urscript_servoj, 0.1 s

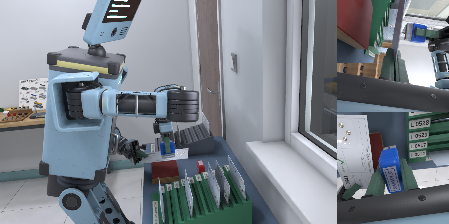R joints 103 26 -102 131 79 -80 -79, 291 -63 178, 2 3 -100, 9 -100 -3, 26. L joints -25 37 -32 122 -19 22 -74, 193 72 93, 58 -81 2, -9 -5 99, 0. Torso joints 488. Base. Camera 260 -1280 681, 4 96 -27, 99 -6 -8
servoj([1.7961, 0.4481, -1.7720, 2.2822, 1.3814, -1.4036, -1.3766]) # right
rq_move(194) # right
servoj([-0.4293, 0.6447, -0.5537, 2.1304, -0.3388, 0.3852, -1.2899]) # left
rq_move(254) # left
set_torso([0.488])
set_base([0.000, 0.000, 0.0000])

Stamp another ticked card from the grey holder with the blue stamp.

servoj([1.7258, 0.3069, -1.8047, 2.2045, 1.3025, -1.3954, -1.2838]) # right
rq_move(255) # right
servoj([-0.5422, 0.5203, -0.4960, 2.0483, -0.3117, 0.4598, -1.3499]) # left
